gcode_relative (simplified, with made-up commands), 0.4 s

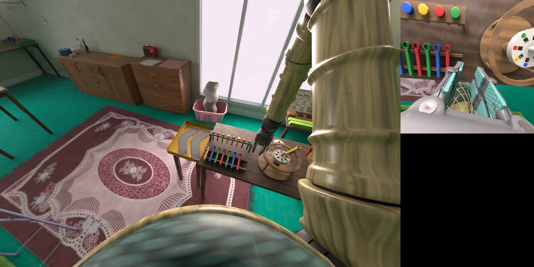R 586 -437 196, 1 -1 -100, -65 -76 0, 28. Base. Head -8 46. Camera 130 -12 871, 69 -9 -72, -14 -99 0

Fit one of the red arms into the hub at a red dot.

G91 G1 X1.8 Y79.1 Z-46.4 A-0.1 B0.3 C10.6 S28.4
